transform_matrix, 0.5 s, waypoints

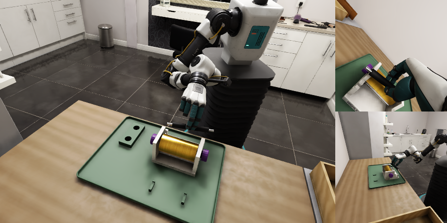R 491 -391 120, 37 -28 -88, 87 -22 44, 12, tips 15 32 125, 23 59 126, 6 59 126, -10 43 56, -22 42 51. Base. Camera 952 -566 538, -78 16 -61, 14 99 7
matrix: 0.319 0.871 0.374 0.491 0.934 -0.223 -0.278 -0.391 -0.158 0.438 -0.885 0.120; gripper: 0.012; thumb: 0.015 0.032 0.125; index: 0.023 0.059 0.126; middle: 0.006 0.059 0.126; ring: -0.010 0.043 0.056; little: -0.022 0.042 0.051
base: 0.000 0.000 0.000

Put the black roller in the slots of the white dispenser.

matrix: 0.528 0.771 0.356 0.470 0.841 -0.417 -0.345 -0.400 -0.117 0.481 -0.869 0.088; gripper: 0.001; thumb: 0.017 0.056 0.115; index: 0.021 0.048 0.122; middle: 0.005 0.048 0.121; little: -0.021 0.041 0.052
base: -0.001 0.000 0.000
